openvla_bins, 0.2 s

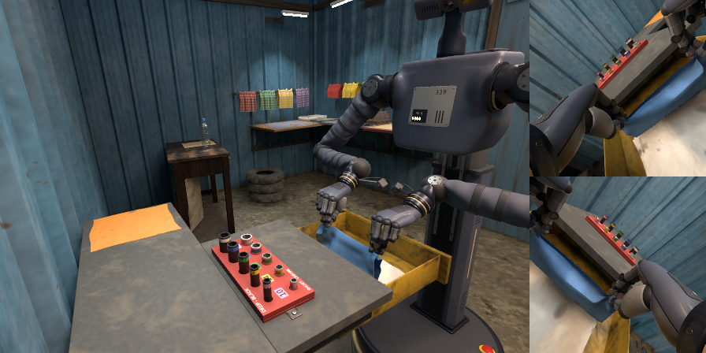R 193 144 874, -31 95 7, -70 -18 -69, 0, tips 17 34 123, 23 48 124, 7 44 124, -10 43 56, -22 41 51. L 286 187 720, -31 95 8, 89 26 37, 0, tips 16 -40 123, 23 -50 126, 5 -38 120, -10 -43 56, -22 -42 51. Base. Camera 1207, -5 -95 -29

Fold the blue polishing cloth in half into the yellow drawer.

130 129 129 128 128 128 0 128 128 128 128 128 128 128 128 128 128 128 128 128 128 128 130 129 129 129 127 125 0 128 128 128 128 128 128 128 128 128 128 128 128 128 128 128 128 128 128
